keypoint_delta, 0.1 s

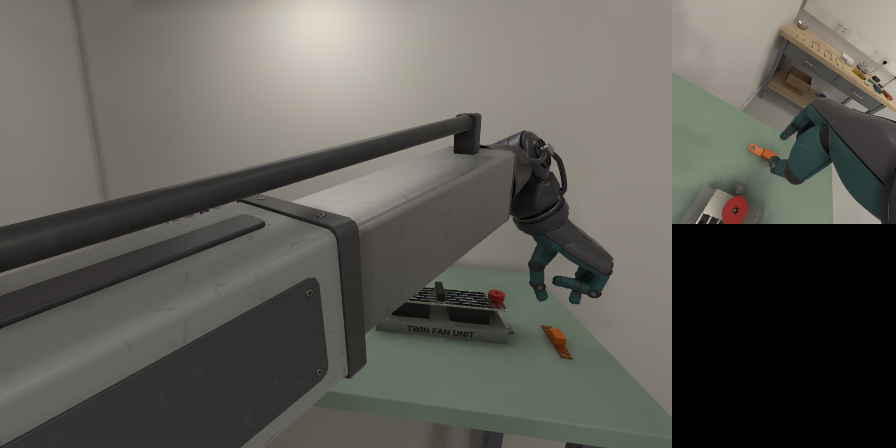R 343 237 475, 3 98 17, 98 1 -20, 13, tips 15 25 122, 15 70 123, 6 36 86, -9 32 78, -18 32 71. Base. Camera 1157, 1 27 96, 100 -2 0

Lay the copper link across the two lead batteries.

R506511497506500499497500500t501500500i500500500m500500500r500500499l500500500 B500500500
